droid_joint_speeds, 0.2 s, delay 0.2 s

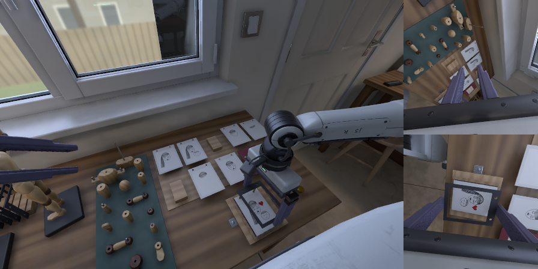R joints 83 72 -102 134 -98 82 -29, 279 -277 84, -13 0 -99, 99 2 -13, 123. L joints 98 66 -76 136 89 -67 -34, 415 124 321, 45 -46 -77, 80 -18 58, 30. Torso joints 379. Base. Camera 145 -32 571, 66 -27 -70, -38 -92 0

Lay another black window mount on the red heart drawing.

[-0.05, -0.02, -0.02, -0.02, -0.06, -0.04, 0.00, 0.07, 0.00, 0.00, 0.00, 0.00, 0.00, 0.00, 0.00, 0.77, 0.000, 0.000, 0.000, 0.00]
